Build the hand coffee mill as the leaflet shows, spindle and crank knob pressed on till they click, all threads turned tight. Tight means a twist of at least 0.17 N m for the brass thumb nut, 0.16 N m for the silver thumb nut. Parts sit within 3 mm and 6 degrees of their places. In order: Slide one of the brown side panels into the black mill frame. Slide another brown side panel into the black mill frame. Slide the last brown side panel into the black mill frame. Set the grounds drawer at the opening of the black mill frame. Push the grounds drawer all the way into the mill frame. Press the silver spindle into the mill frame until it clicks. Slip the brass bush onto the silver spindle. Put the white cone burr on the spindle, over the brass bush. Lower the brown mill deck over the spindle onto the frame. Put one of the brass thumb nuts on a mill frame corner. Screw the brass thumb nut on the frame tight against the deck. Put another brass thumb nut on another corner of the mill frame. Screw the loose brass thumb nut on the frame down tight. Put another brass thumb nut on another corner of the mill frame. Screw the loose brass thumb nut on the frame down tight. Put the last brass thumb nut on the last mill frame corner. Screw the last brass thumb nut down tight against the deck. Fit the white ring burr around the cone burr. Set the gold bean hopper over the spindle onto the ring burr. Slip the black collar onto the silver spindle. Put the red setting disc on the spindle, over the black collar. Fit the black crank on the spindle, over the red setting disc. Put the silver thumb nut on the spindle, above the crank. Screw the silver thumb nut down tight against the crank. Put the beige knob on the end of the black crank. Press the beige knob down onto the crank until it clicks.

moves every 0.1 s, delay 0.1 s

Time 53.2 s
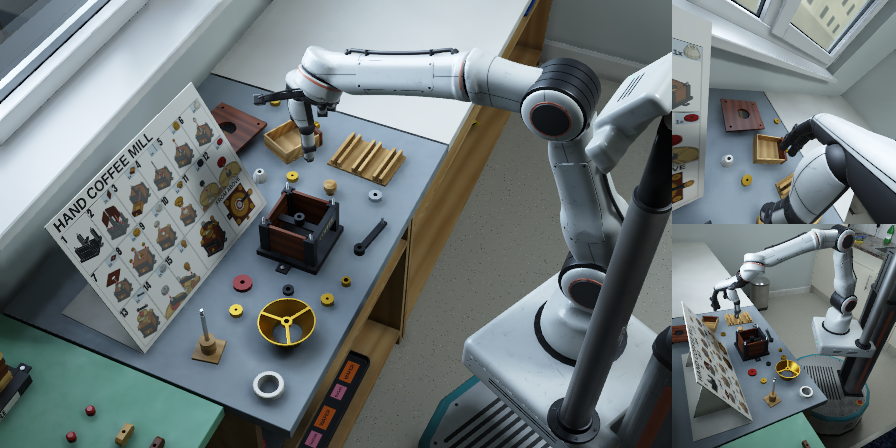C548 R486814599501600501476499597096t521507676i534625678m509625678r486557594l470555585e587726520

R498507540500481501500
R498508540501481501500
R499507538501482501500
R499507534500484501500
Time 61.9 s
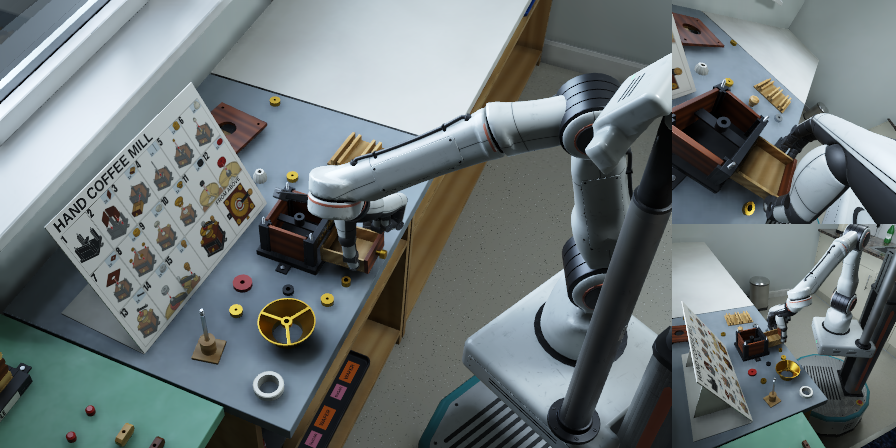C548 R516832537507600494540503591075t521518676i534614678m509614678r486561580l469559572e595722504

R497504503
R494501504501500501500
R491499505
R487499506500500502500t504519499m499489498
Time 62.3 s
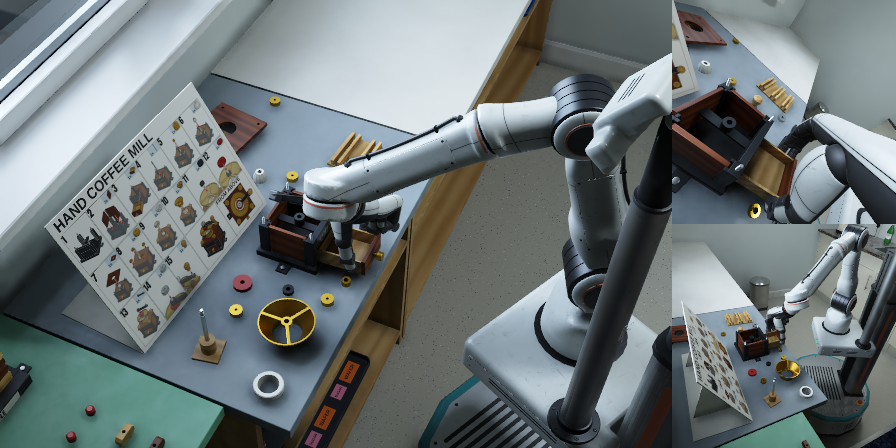C548 R514834538508600495541502591074t518519676i534614678m509615678r486561580l469559572e592723504

R482501507501500504500t508518499
R479502508502500505500
R481501506502499505500
R485502504501500505500t507513499i499492500m500489498
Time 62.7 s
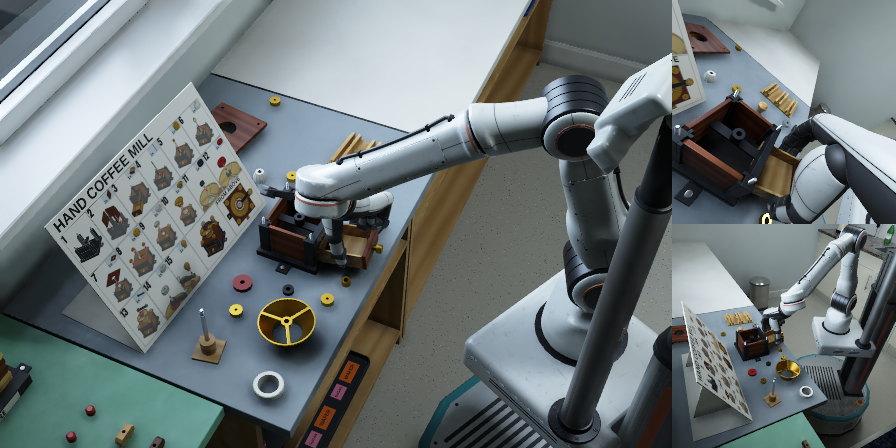C548 R507834542503600497541502591075t520519677i534614678m508616679r486561580l469559572e588724505

R494501502t496506499i499498500m500498499
Rt493501499i500501500m500502500
R501499500500499501500t493500500i500501500m500503500
Rt496499500i501501500m500503500
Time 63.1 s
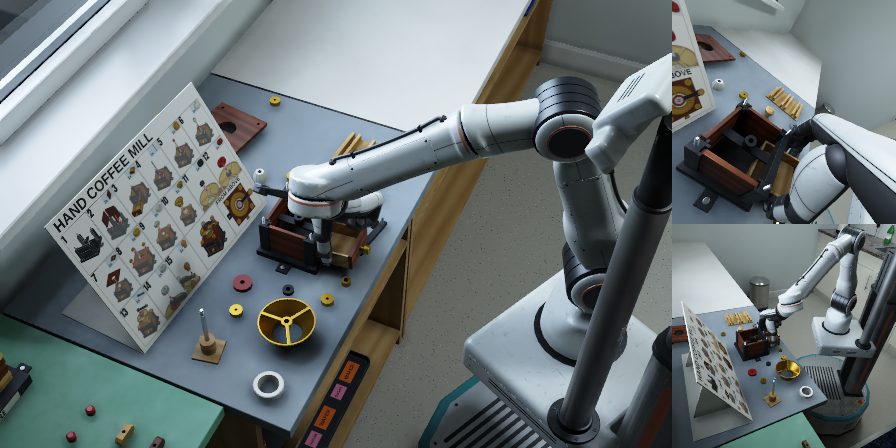C548 R504835542500600497541502591078t519518676i533616678m508618678r486561580l469559572e588724505

Rt499498500i500502500m500503500
Rt501493500i500505500m500505500r500499502l500499502
Rt503492500i500509500m501505500r500500505
Rt503494500i501508500m501502500r500498505l501498507
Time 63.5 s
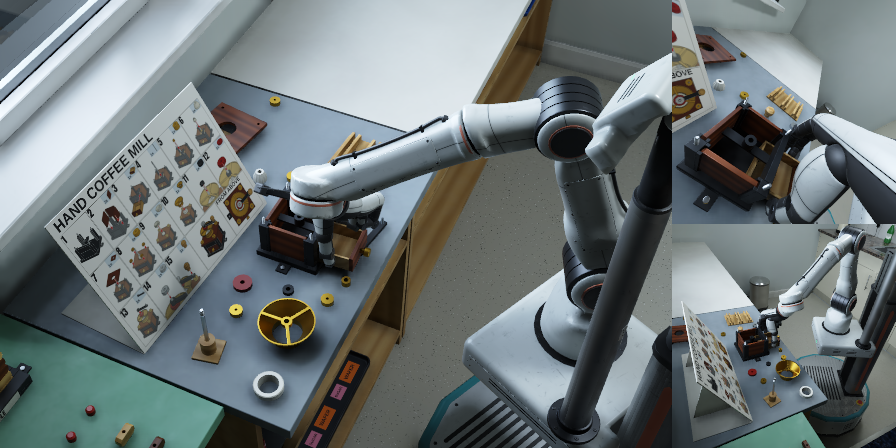C548 R504835542500600497541502591087t517513676i533620678m508623678r486560581l469558573e588724505

Rt503498500i500502500r500495506l501499505
Rr500497506
Ri500498500r500498505l501498504
Rt501500500l501498504
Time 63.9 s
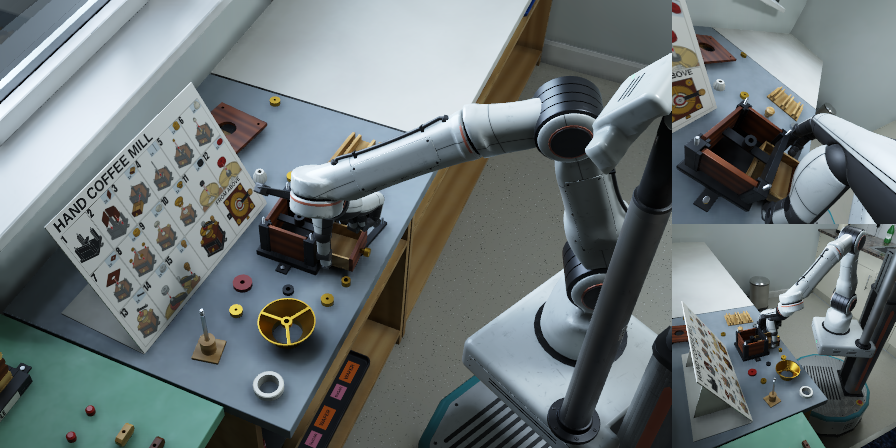C548 R504835542500600497540502591093t520510676i534624678m509624678r486556589l469557579e588724505

Rr500500503l501499504
Rr500501502
R502500500m500500499r500501502l500500502
R507500497
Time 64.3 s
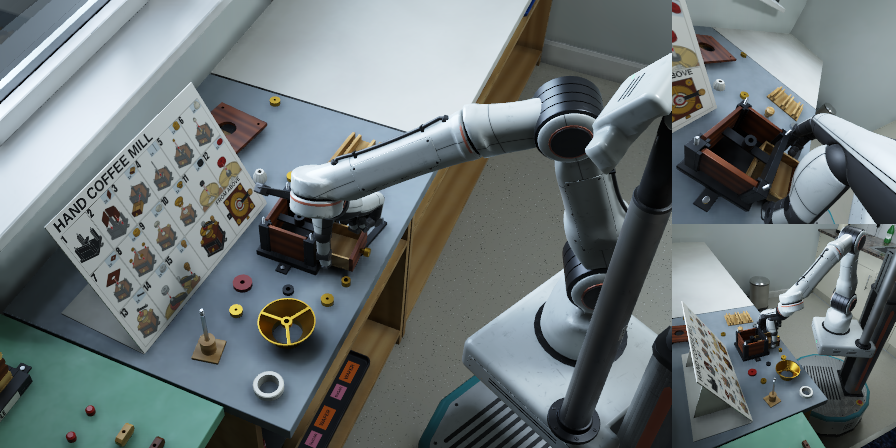C548 R504835542500600497540502591093t521509676i534624678m509624678r486556593l470555584e588724505

R514499494
R522498490
R528499488
R524500489501501501500
